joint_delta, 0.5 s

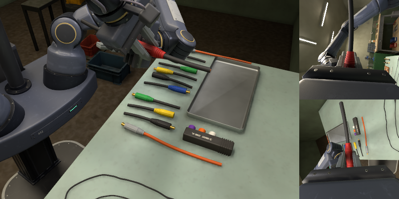R joints -21 30 17 68 -2 70 37, 500 57 352, 14 54 -83, -2 -83 -55, 20. L joints 36 53 62 95 51 74 152, 418 14 371, -34 -86 38, -1 -40 -92, 21. Torso joints 479. Camera 776 -342 640, -42 62 -66, 82 57 1

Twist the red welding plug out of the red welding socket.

R501495502518503478499480 L491514504494507499488479
